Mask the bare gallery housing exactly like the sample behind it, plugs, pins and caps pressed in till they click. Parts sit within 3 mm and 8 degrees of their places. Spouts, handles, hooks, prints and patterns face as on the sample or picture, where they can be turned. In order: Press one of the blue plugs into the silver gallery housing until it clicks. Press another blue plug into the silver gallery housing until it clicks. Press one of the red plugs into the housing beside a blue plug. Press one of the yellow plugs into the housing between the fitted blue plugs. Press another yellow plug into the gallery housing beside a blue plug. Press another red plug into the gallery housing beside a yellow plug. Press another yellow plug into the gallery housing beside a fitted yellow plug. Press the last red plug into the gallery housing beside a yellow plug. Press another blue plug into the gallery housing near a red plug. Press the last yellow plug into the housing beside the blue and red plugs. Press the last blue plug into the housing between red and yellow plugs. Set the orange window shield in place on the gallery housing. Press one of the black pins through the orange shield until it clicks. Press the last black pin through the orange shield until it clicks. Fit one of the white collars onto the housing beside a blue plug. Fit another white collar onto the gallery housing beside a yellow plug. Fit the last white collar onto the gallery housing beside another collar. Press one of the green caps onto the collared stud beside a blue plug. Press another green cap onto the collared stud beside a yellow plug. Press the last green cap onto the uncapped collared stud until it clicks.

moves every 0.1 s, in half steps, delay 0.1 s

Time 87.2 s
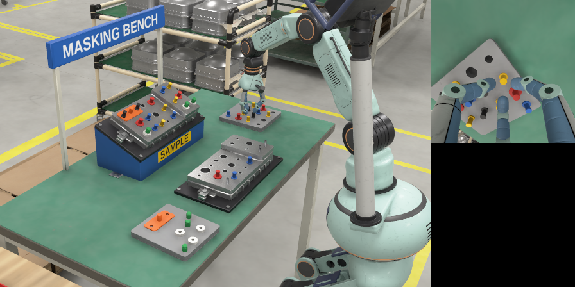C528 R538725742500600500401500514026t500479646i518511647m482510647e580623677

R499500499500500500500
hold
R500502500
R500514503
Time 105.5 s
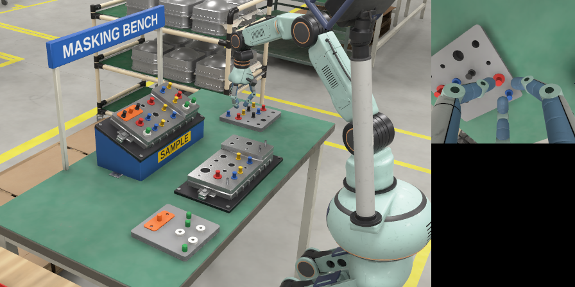C528 R528720745500600499400500503027t500478646i519511647m481510646e576626678

R500530511
R500516503
hold
hold
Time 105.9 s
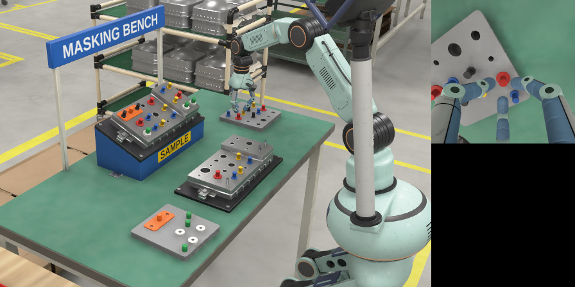C528 R528726748500600500400500503027t500478646i519511647m481510646e575631682

hold
R499514501
R500528503t500505500i496498500m504498500
R500534503
R500534500t500505500i496498500
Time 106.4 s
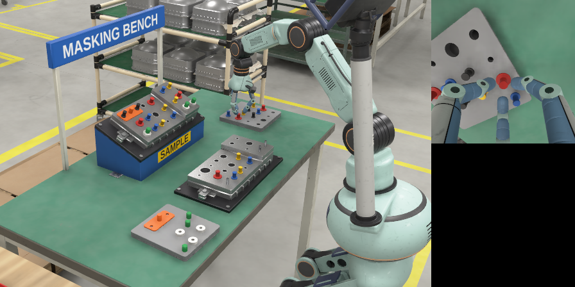C528 R528730748500600500400500503023t500481647i518510647m483510646e574632684

R500520500t500505500i496497500m504498500
R500506500t500505500i496497500m504498500
Rt500505500i496497500m504498500
Rt500505500i495497500m504498500
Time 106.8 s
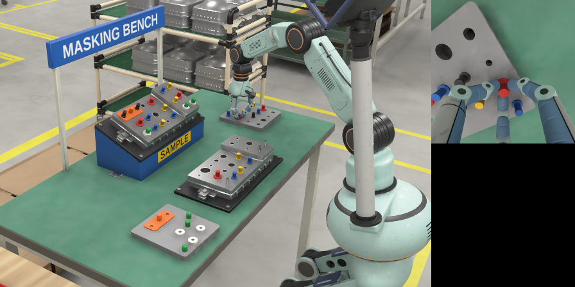C528 R528733748500600500400500503014t500486647i514508647m487508646e573633684

Rt500501499i497499498m501499499
R500498500t500504497i493496496m506497497
R500488500t500507495i490494493m510494494
R499472499t500509496i489494494m511494494
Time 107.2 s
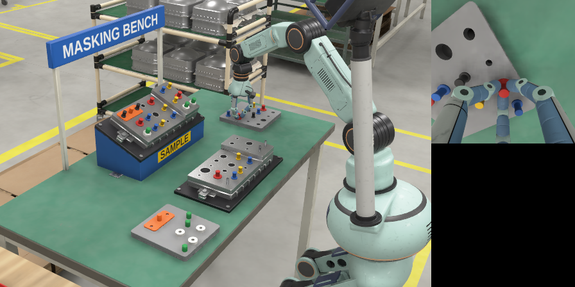C528 R528733748500600500400500503011t500488647i512507647m488507646e573633684

R500448494t500508496
R499428487
R494418466500498500500
R488422446500496500500i490494494
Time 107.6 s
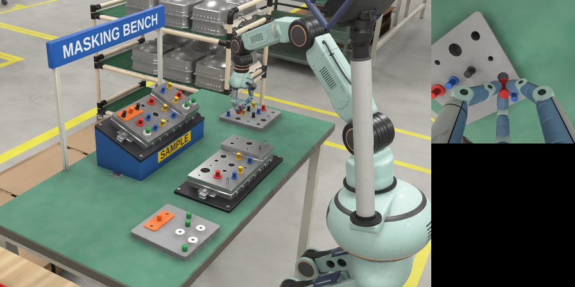C528 R528722747500600500400500503009t500489646i511507646m488506646e575629681

R487436425500494500500
R483454410
R481474402499496499500
R481488400499494499500
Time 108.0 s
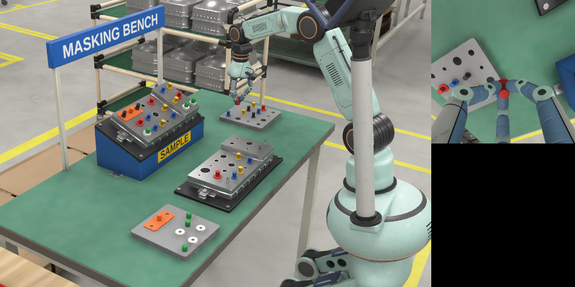C528 R525708731500600501400500500009t500489646i511507646m488506646e580619668

R481496397500494500500
R481498397499494501500
R481500397497494500500
R480500395499496499500
